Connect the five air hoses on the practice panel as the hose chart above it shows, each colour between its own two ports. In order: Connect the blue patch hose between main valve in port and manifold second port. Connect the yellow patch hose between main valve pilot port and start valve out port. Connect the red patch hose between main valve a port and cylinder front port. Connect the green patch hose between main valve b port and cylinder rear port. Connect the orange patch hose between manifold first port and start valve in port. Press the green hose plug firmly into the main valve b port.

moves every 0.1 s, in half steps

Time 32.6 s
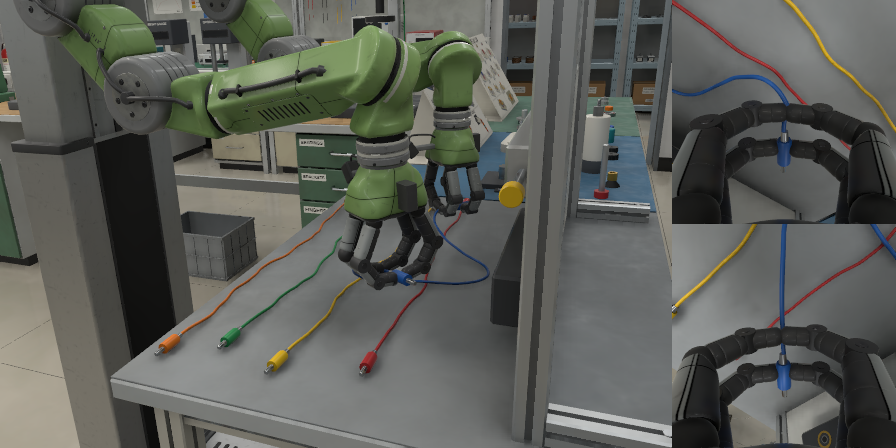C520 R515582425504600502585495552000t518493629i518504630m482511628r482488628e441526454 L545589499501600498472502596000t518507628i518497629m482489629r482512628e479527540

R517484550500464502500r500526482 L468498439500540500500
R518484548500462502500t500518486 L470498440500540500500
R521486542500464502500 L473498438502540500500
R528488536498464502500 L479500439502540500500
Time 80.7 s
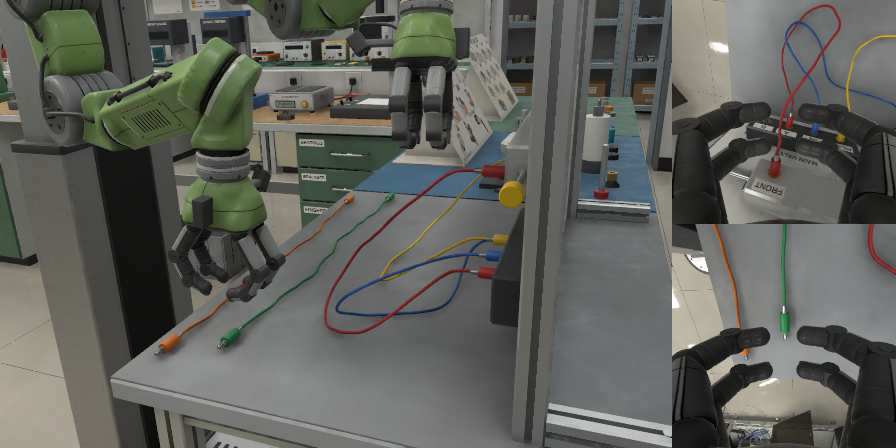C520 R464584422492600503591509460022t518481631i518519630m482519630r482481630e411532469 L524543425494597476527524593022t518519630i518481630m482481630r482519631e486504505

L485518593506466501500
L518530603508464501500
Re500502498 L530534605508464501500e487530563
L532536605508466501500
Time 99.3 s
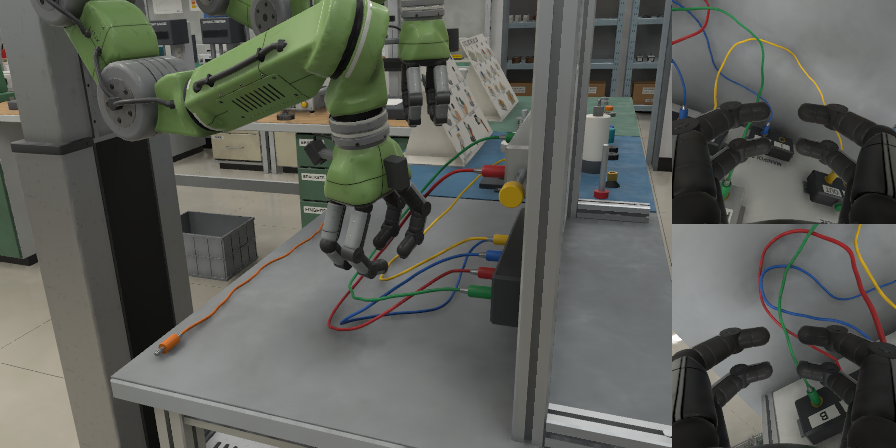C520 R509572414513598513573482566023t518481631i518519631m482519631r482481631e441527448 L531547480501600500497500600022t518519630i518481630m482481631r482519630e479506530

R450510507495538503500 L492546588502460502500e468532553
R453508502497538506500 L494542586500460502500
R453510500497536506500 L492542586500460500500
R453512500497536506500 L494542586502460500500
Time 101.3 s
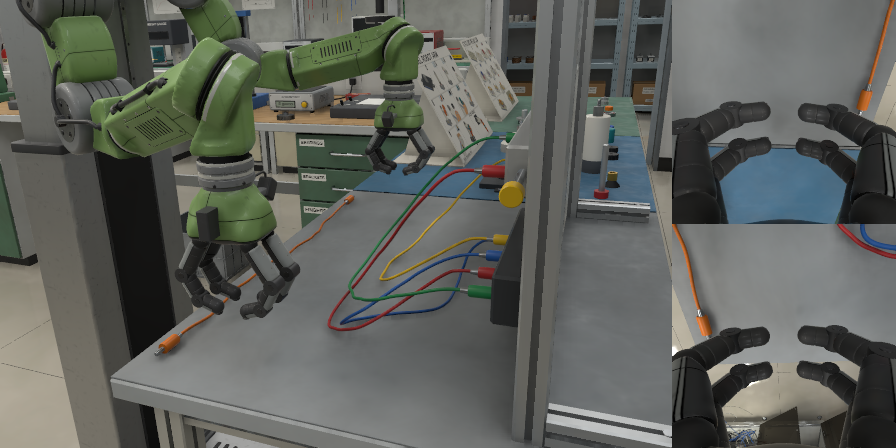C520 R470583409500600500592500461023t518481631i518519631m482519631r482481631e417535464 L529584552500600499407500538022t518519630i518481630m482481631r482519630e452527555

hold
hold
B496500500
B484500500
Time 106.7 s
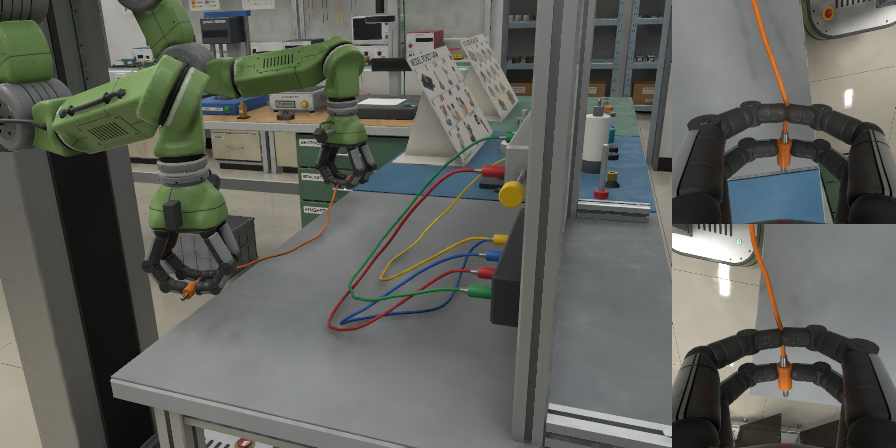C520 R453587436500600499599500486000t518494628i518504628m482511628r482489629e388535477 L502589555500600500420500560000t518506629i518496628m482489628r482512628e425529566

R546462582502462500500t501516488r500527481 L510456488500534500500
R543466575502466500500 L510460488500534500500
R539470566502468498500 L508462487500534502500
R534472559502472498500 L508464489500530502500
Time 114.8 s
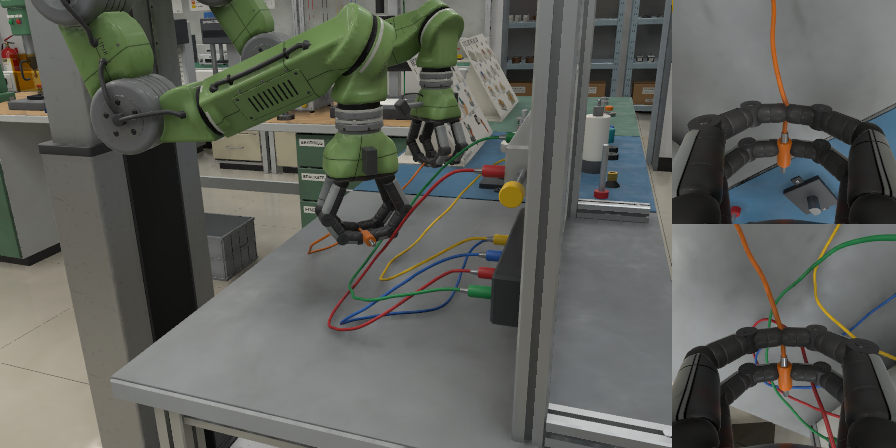C520 R506577443500600500597500524000t519494629i518504629m482512628r482489629e433534458 L544577535500600500448500585000t518506628i518496628m482489628r482512628e469525550

B506500500
B507500500
B505500500
hold
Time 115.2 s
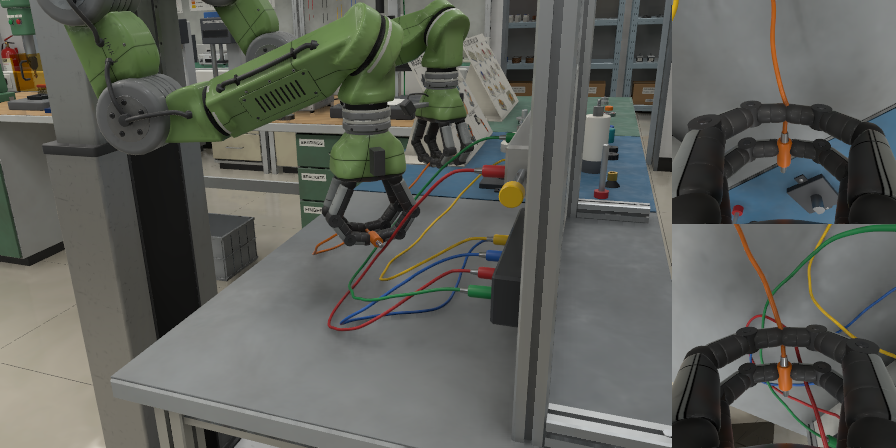C520 R509577442500600500597500524000t519494629i518504629m482512628r482489629e435534457 L547577534500600500448500585000t518506628i518496628m482489628r482512628e471525549

hold
hold
hold
hold
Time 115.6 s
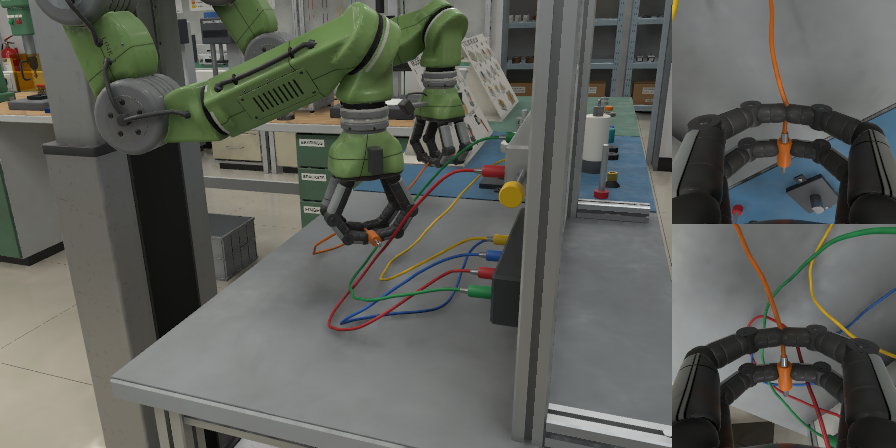C520 R508577442500600500597500524000t519494629i518504629m482512628r482489629e435534457 L546577535500600500448500585000t518506628i518496628m482489628r482512628e471525549

hold
hold
hold
hold
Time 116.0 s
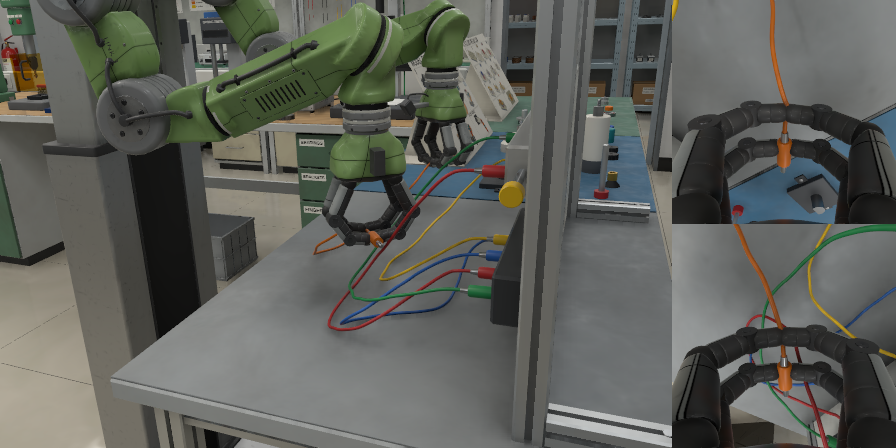C520 R508577442500600500597500524000t519494629i518504629m482512628r482489629e435534457 L546577534500600500448500585000t518506628i518496628m482489628r482512628e471525549

R504486511500494500500 L498496500500504500500
R512474523500486500500 L500494498498506500500
R526456535500476502500 L505492495498512498500
R536444547499470504500 L507492493498516498500
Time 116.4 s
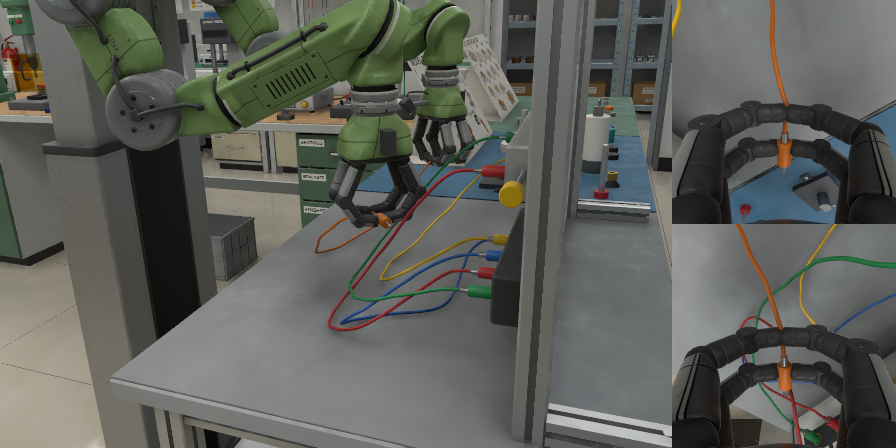C520 R512571447499600500594501535000t519494629i518504629m482512628r482489629e439532457 L547576534501600499453501588000t518506628i518496628m482489628r482512628e472525549

R545432557497464504500 L510488490496520497500
R548428562498462502500 L512486488494522499500
R549428564500460502500 L512484488494526499500
R549432564499460504500 L512484488494528497500
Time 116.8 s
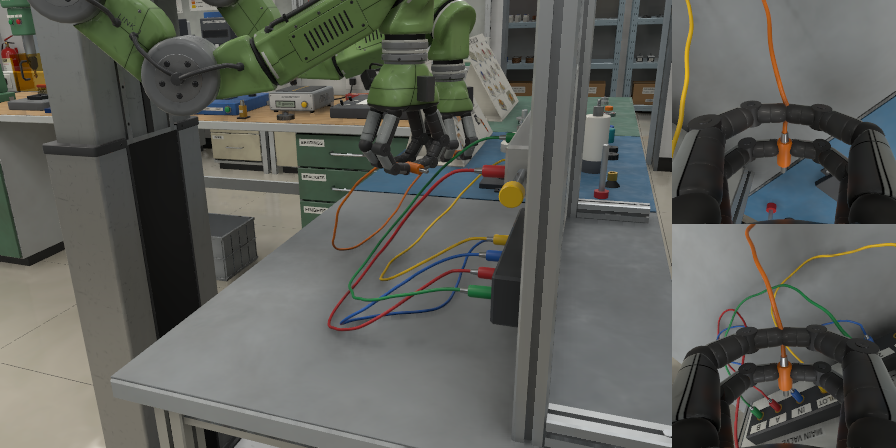C520 R522557460496600497581504559000t519494629i518504629m482512628r482489629e450522458 L550573531501600496468504595000t518506628i518496628m482489628r482512628e474524548

R553442567500458502500 L514484488496528497500
R556454571500460502500 L517486487496526499500
R562470574498460502500 L517486487494526499500
R563482577498460502500 L519486487494528499500
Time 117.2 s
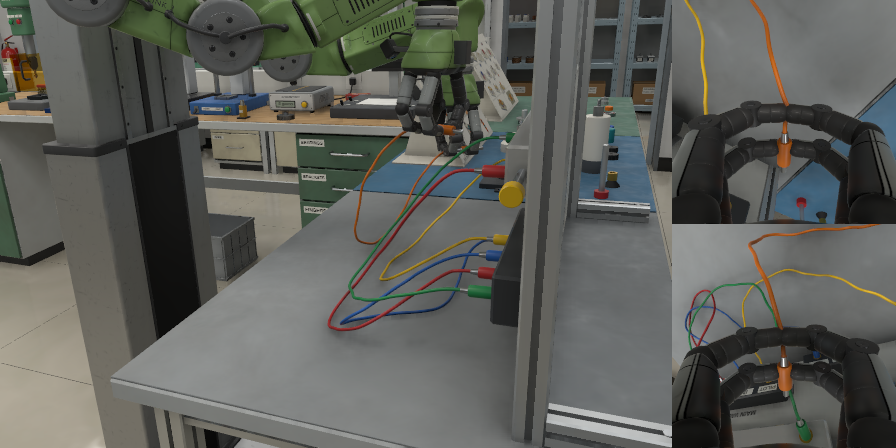C520 R535549474495600494561508579000t519494629i518504629m482512628r482489629e464510463 L553571528501600492487508599000t518506628i518496628m482489628r482512628e478523547

R564508573498462500500 L521488487494528499500
R557536565500466500500 L523490488494526499500
R543566542500476498500 L525492486494526499500
R527584519500486498500 L525494486496526499500
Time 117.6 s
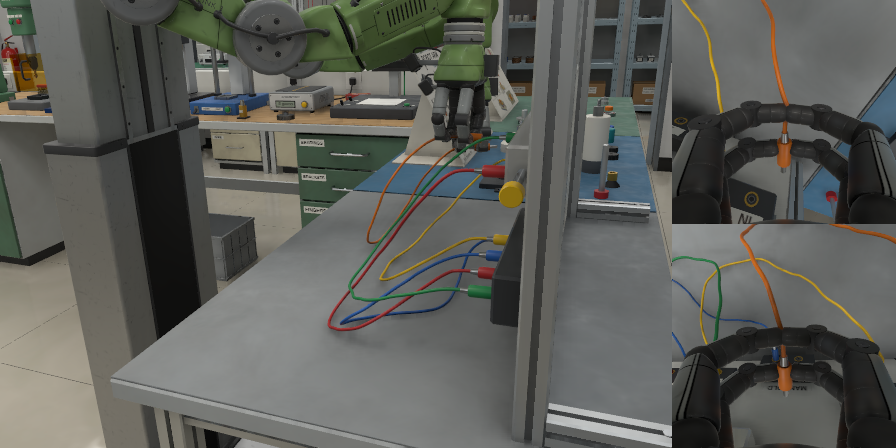C520 R546558485495600492542510590000t519494629i518504629m482512628r482489629e476512470 L559569526499599488506512599000t518506628i518496628m482489628r482512628e483521546

R516594503 L529496485496528501500
R511594498503498496500 L533498486496528501500
R511596496503498496500 L537502486494526501500
R513594496501498496500 L537504486494524499500
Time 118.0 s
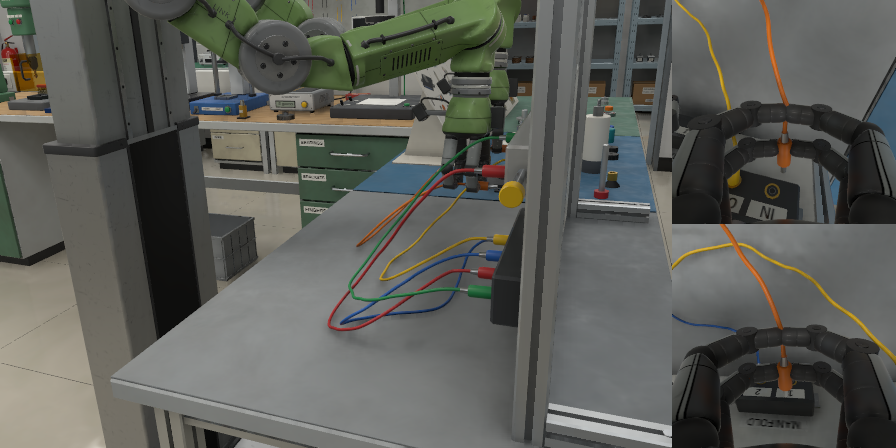C520 R549577486495600492540510591000t519494629i518504629m482512628r482489629e477518470 L566569523495599485525515596000t518506628i518496628m482489628r482512628e492519545

R520584491501498496500 L534504490496522499500
R529570487501498496500 L526502491498518500500
R531552483 L519500493498514500500
R527534485 L511502494498510500500
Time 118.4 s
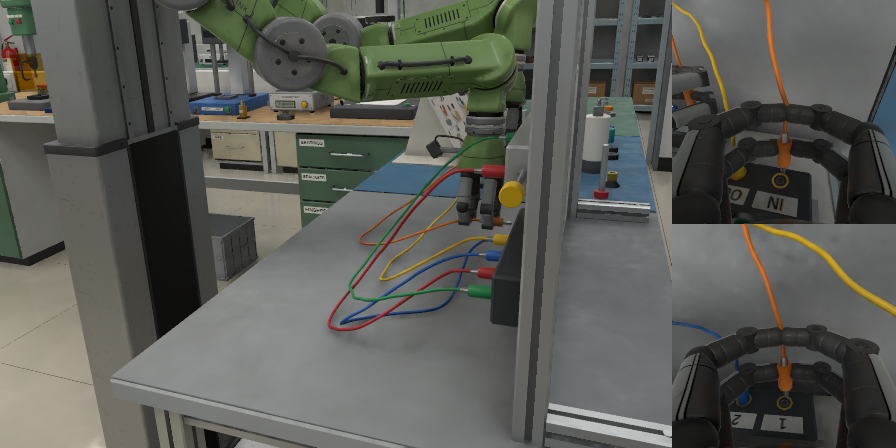C520 R555590484495600491538510592000t519494629i518504629m482512628r482489629e482517470 L572570521493599484536517592000t518506628i518496628m482489628r482512628e499518544

R514518488 L505500497
R503506492500500498500
R496500497
hold
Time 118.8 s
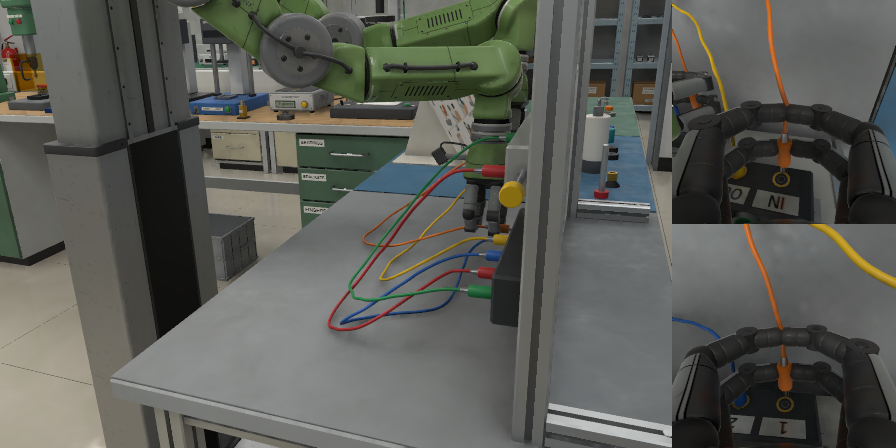C520 R556592483496600491538509592000t519494629i518504629m482512628r482489629e484516470 L572570521493598484537517591000t518506628i518496628m482489628r482512628e500518544

hold
hold
R498500498 L498498498
R499500496 L499498496
hold
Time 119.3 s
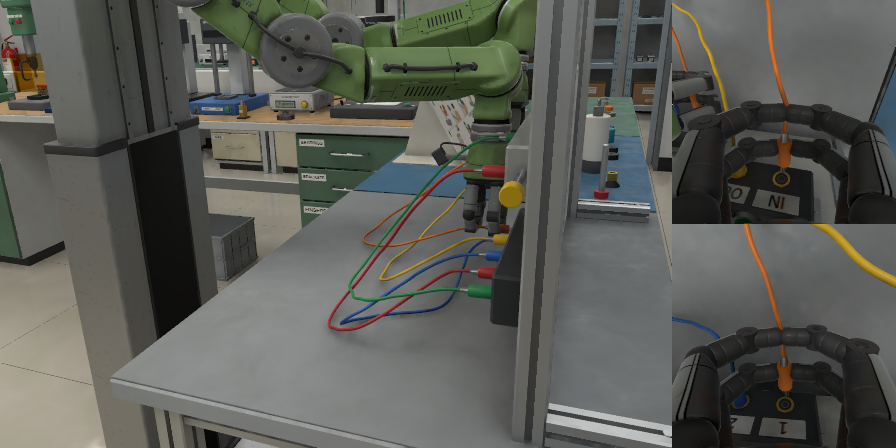C520 R556592483496600491538509592000t519494629i518504629m482512628r482489629e484516470 L572570521493598484537517591000t518506628i518496628m482489628r482512628e501518544

hold
hold
R500496498 L498498498
R505498497500500498500 L503498496
R507498497500502498500 L505500495500502500500
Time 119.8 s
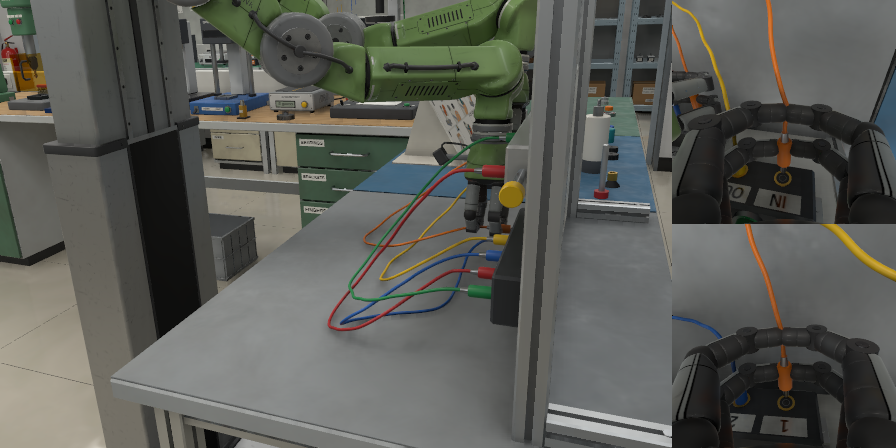C520 R557592482497600492538509592000t519494629i518504629m482512628r482489629e485516470 L573570520493598484537517591000t518506628i518496628m482489628r482512628e501517543

R505498497 L505500495
R507496495500502498500 L505498495
R507498495 L505498495
R507498495 L507498495
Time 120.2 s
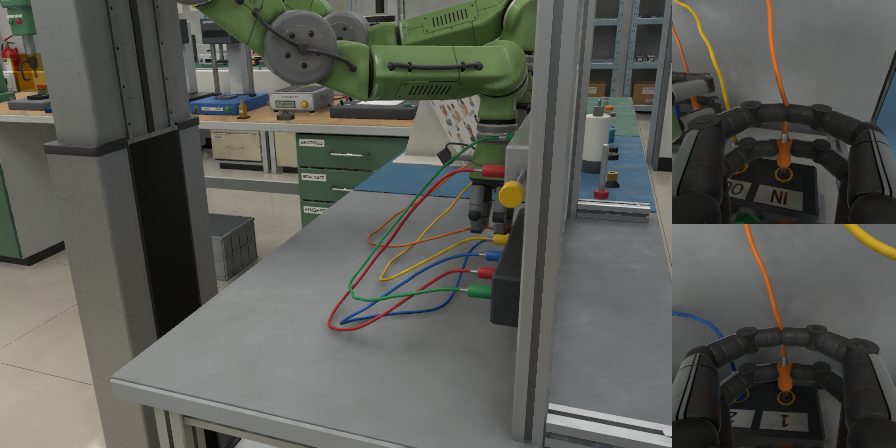C520 R559592482497600492540509591000t519494629i518504629m482512628r482489629e486515470 L574571519493598484538517591000t518506628i518496628m482489628r482512628e503517543

R507498493 L509498496
R511498494 L511496494
R514498492 L511498494
R518494489 L516496491
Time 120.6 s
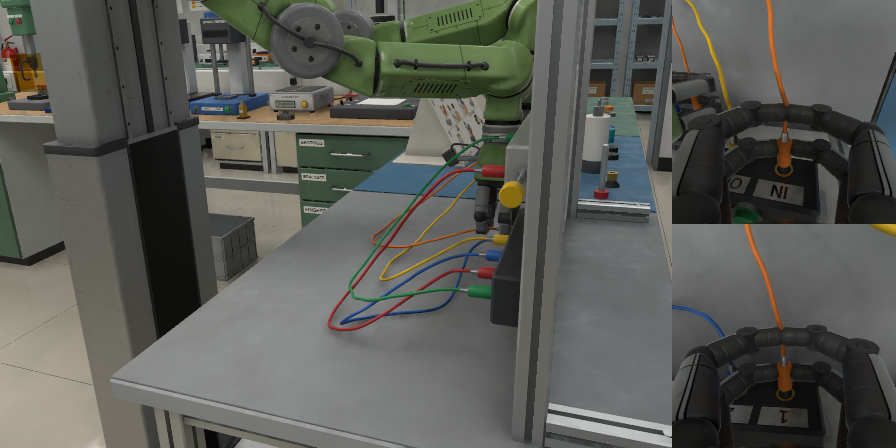C520 R561592481497600492540509591000t519494629i518504629m482512628r482489629e489513470 L576571519493598484538518591000t518506628i518496628m482489628r482512628e505516542

R525494484 L520496489
R525496484 L520498489
R527496485 L522496490
R527494485 L522496490
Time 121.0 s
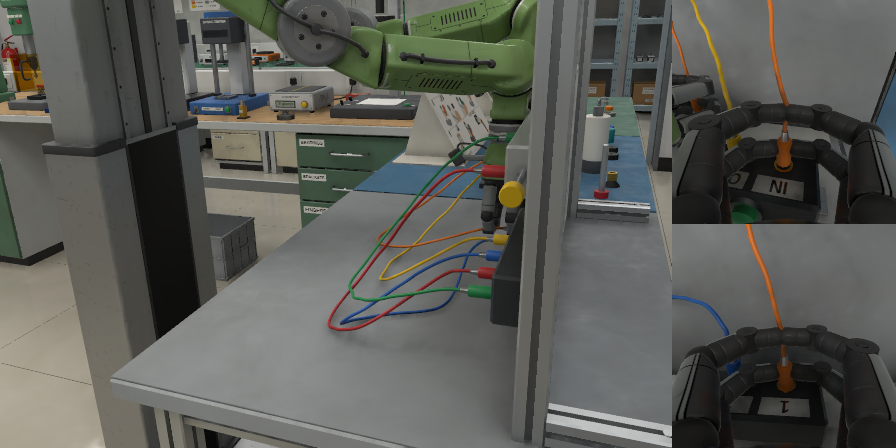C520 R563592480497600492539509591000t519494629i518504629m482512628r482489629e493510470 L578571518493598484538518591000t518506628i518496628m482489628r482512628e508516542

R525494486 L522496490
R525492486 L518494491
R523490488 L516492493
R512494492 L507494495
